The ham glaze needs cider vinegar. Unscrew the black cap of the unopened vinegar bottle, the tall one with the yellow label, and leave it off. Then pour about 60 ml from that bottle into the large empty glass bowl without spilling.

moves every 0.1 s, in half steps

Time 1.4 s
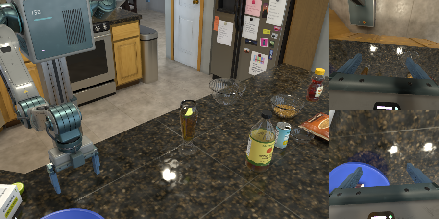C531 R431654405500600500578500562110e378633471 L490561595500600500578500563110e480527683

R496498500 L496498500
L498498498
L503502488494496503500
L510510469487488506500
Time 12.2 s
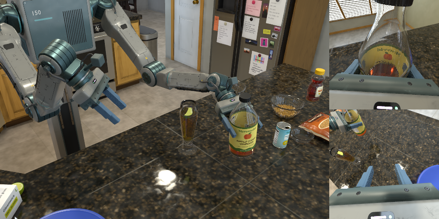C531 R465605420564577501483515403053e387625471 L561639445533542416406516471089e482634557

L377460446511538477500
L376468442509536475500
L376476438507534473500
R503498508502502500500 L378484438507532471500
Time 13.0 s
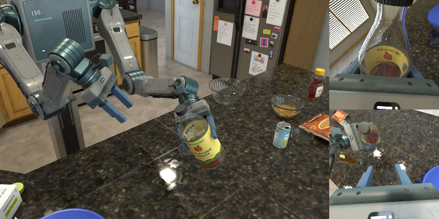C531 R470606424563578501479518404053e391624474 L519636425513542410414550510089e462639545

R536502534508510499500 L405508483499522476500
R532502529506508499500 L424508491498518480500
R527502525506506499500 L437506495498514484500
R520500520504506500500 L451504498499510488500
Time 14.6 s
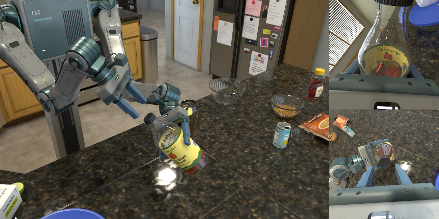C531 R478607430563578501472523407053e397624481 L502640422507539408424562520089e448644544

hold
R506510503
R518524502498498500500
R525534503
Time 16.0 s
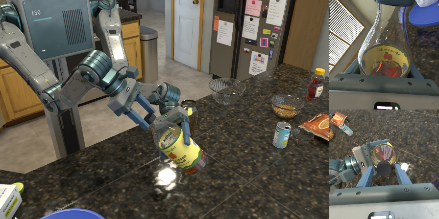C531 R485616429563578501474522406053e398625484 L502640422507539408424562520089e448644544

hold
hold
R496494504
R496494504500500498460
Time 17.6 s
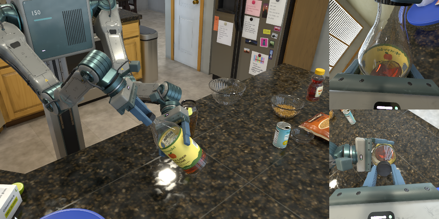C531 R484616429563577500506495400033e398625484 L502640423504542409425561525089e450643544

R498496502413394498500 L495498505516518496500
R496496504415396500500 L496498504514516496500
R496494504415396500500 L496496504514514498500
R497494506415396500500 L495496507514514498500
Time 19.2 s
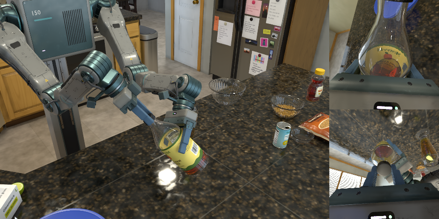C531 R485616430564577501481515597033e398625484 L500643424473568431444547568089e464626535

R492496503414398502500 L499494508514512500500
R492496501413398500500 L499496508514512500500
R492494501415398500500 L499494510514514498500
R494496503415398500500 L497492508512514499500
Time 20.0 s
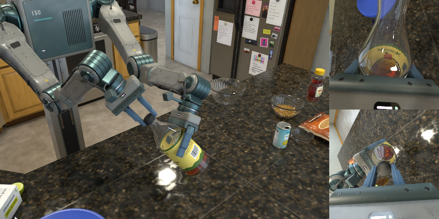C531 R485616429563577501427560469033e398625484 L500644425462577449457534584089e470613529

R493492505443432499500 L497492508508510497500
R490490503472466499500
hold
L495490507500500498500
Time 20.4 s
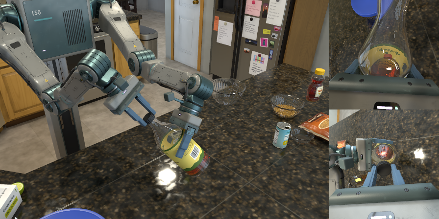C531 R484616429563577500441548435033e398625484 L500644426460579453461532587088e472608528

hold
hold
hold
R492488503 L500496504
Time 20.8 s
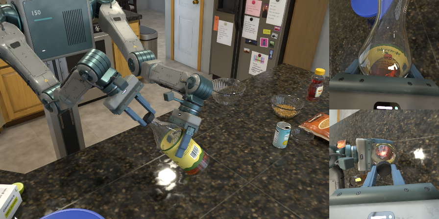C531 R484615429563577500441549435033e398625483 L500644426460579453461532586089e472609528

R484480504 L505500505
R478472505 L507504505
R474470503 L509502507
R468470498 L516494518500496502500
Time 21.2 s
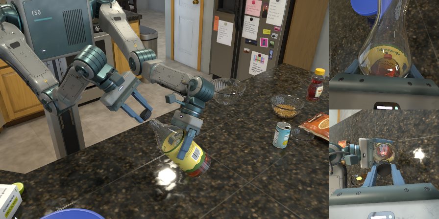C531 R481612429564577500441549435033e397625482 L501646426460579453461532587089e473607528

R461474491500500502500 L528484529501492506500
R454494485503504506500 L544476545499486512500
R456520483506510513500 L555470556500482516500
R467562492507518521500 L569466572500478520500
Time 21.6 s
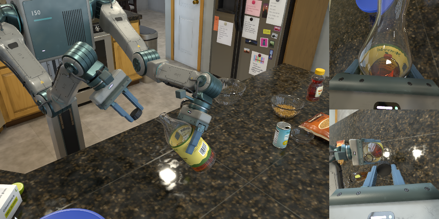C531 R474611426561579500438548437033e394625479 L509644432458576450452528583089e477610532

R482596500509524529500 L576462584501476524500
R493620511510526533500 L580456595501476526500
R498626514508528533500 L578456600503478526500
R498628514508528533500 L571454604503480524500
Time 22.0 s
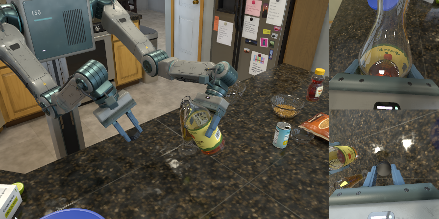C531 R473631427545589497422538451033e395630485 L523638447454569444437518575089e487615543

R495628509508528533500 L565456605503482524500
R492628503508528533500 L557462610505482524500
R490626501508530533500 L552468615505484524500
R492624501508530531500 L544480620505484524500
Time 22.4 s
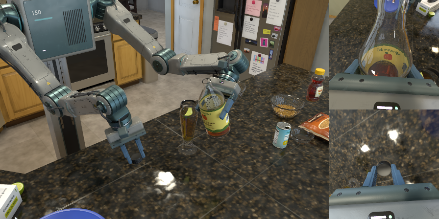C531 R472655427524597496408522468033e397631489 L534632466450563441426505568089e495619557

R492622503508528531500 L539488624505486526500
R493610507507526529500 L533496627507486527500
R491598509507522525500 L527500628509486527500
R491580507504516518500 L521506628509486527500
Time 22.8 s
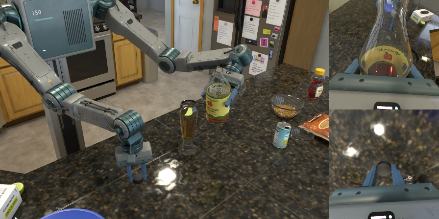C531 R472676428505600499401505484033e399627487 L542632487445556438421490560089e501625575

R491566505501510512500 L517510629509488527500
R492552503 L511512630509488529500
R492542503 L507514630509488529500
R492532503 L505514630512486531500
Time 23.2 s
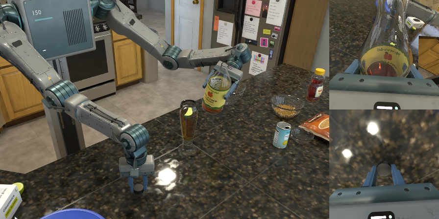C531 R472688428499600500401499489033e400623485 L545635510441549436420472553089e504629595

R494524503 L503514631512486531500
R494518503 L499512631512486533500
R494512503 L497512631512486535500
L493508632512486535500
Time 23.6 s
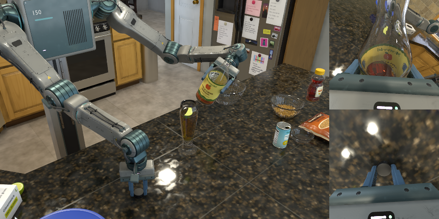C531 R472692429499600500401499489033e400623484 L546638533438541434423453543089e504630618

R494500503500500498519 L491504632512486535500
L489502632514486537500
R492498503 L487500630514486537500
L485500631512486537500
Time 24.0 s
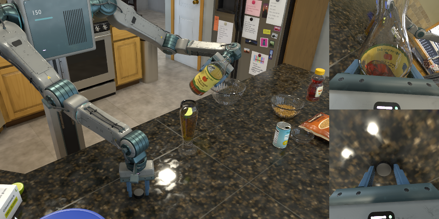C531 R472693429500600500401500489052e400623484 L545640556436533431432434532089e501625640

R494496501500500500500 L483504631510486535500
L483512629507486529500
R494492501 L483524627507484523500
R494480501 L486536620504482518500
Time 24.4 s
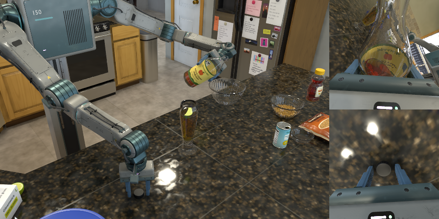C531 R471693429500600500401500489052e400623484 L543643578437524426443421523089e498613661

R494466501500500500540 L488544616504482514500
R494450501500500500540 L486544606508482517500
R494436497500500500540 L487536594511484523500
R487422489500500500540 L487518564514490533500
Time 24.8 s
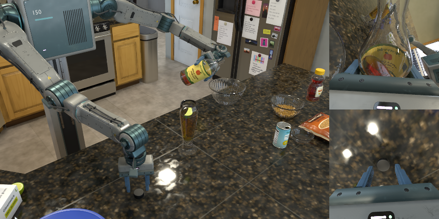C531 R471685429500600500401500489059e400624485 L541652597444520420449415514089e494604672

R478416480500500500540 L488500532515496539500
R472424471500500500529 L487490508513500541500
R470440469 L488486499512500537500
R472454471 L490486499510500531500
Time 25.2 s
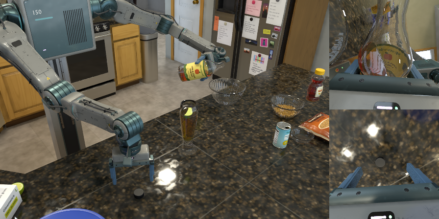C531 R468672424500600499401500489109e399624484 L540653601441513420470405506089e493607671

R475462475 L492484501509500525500
R480468480 L492486501507500521500
R482476486 L494488501506500519500
R487484491 L494488501504500516500
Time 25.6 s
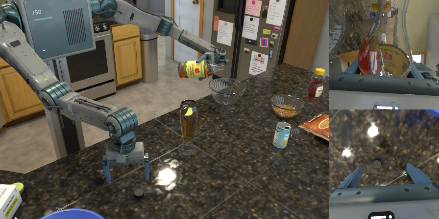C531 R465667420500600500401500489109e398623481 L540651601440509421484401502089e493610670

L494490501503500512500
L494490501503500508500
hold
hold
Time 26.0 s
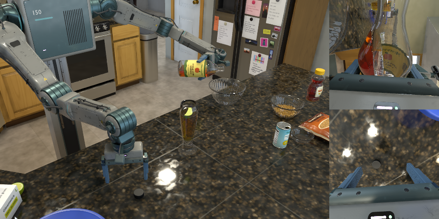C531 R464666420499600500401499489109e397623481 L540651601439507421489401500089e493611669

hold
L494492501500500502500
hold
R494498499
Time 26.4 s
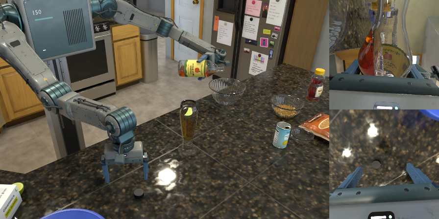C531 R464666420499600500401499489109e397623481 L540651601439507421489401500089e493611669

R494498497
hold
hold
hold
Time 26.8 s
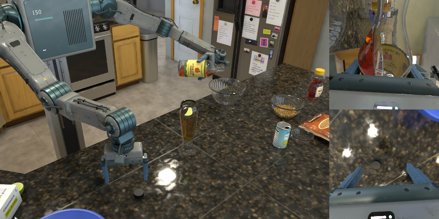C531 R464666419500600500401499489109e397623480 L540651601439506421489401500089e493611669

hold
hold
L494486499503500508500
L492480497506500515500
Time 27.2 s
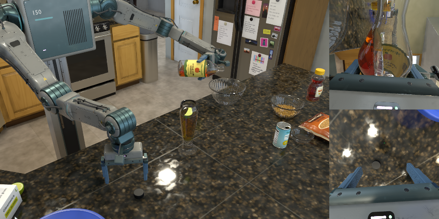C531 R464666419500600500401499489109e397623480 L540651601439506421490400500089e493611669

L492480497506500517500
L494482499506500515500
L494486499506500513500
L496488500503500510500
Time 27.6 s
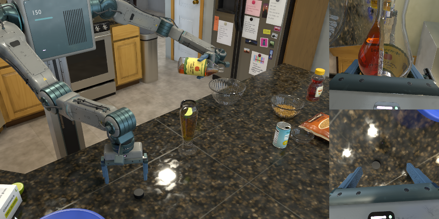C531 R464666419500600500401499489109e397623480 L540649601439503421500400496089e493611669

hold
L496492500500500504500
hold
hold
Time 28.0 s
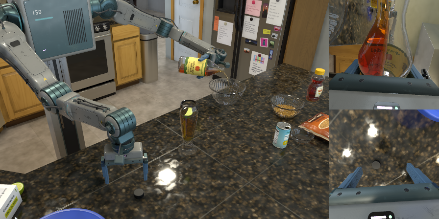C531 R464666419499600500401499489109e397623480 L540649601439502421502400496089e493611668

hold
hold
hold
L492492497
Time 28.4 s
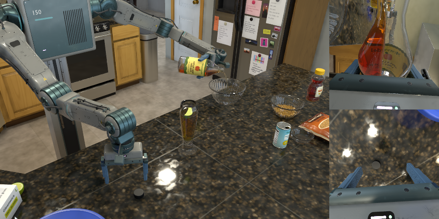C531 R464666419500600500401499489109e397623480 L540649601439502421502400496089e493611668

hold
hold
hold
L494492501
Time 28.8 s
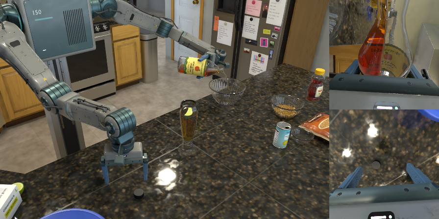C531 R464666419499600500401499489109e397623480 L539649600439502421502400496089e493611669

hold
hold
hold
hold
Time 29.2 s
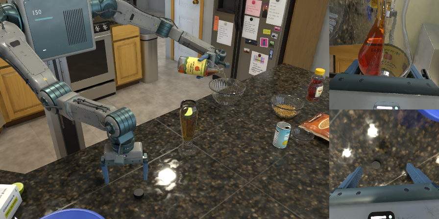C531 R464666419499600500401499489109e397623480 L539649600439502421502400496089e493611669

hold
hold
hold
L494492501500500500500
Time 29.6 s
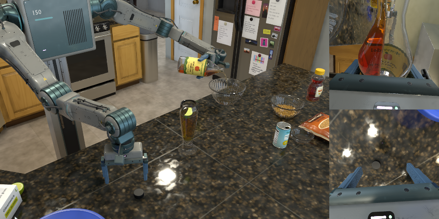C531 R464666419500600500401499489109e397623480 L539649600439502421502400496089e493611669

L494496503499500492500
L495498505496500486500
L495500505496500480500
L494500503496500480500
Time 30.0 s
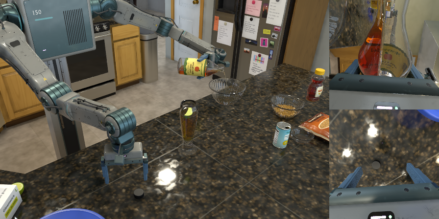C531 R464666419499600500401499489109e397623480 L539649601439505421495400498088e493610669

hold
hold
L494492501500500500500
hold
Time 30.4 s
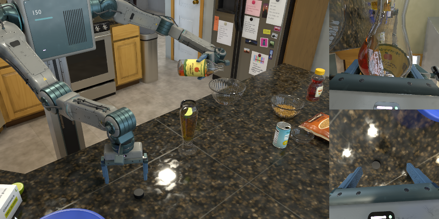C531 R464666419500600500401499489109e397623480 L539650601439508421489401499089e493609670

hold
hold
hold
hold
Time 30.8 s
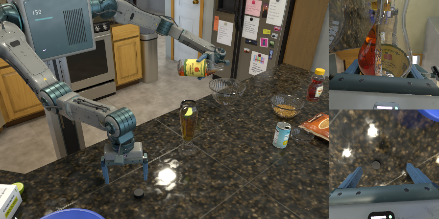C531 R464666419499600500401499489109e397623480 L539650601439507421489401499089e493609670

hold
hold
hold
hold
